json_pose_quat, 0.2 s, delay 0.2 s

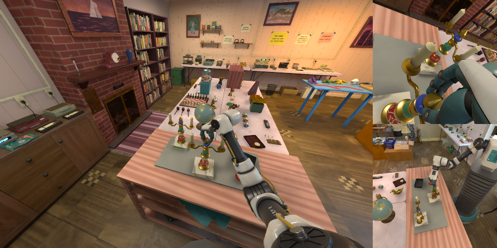R 519 -345 1062, -1 0 -100, 95 31 -1, 20, tips 17 26 124, 24 61 125, 6 62 125, -9 40 59, -21 39 54. Base. Camera 73 -38 1556, 75 -31 -58, -38 -93 0
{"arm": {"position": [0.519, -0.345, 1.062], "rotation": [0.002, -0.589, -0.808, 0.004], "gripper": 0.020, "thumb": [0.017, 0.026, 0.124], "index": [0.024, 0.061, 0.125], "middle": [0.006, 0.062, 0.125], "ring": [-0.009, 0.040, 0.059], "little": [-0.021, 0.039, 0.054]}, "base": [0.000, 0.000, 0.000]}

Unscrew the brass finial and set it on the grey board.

{"arm": {"position": [0.518, -0.346, 1.063], "rotation": [0.000, -0.178, -0.984, 0.003], "gripper": 0.005, "thumb": [0.015, 0.043, 0.120], "index": [0.023, 0.053, 0.123], "middle": [0.006, 0.053, 0.122], "ring": [-0.010, 0.041, 0.057], "little": [-0.021, 0.040, 0.052]}, "base": [0.000, 0.000, -0.001]}
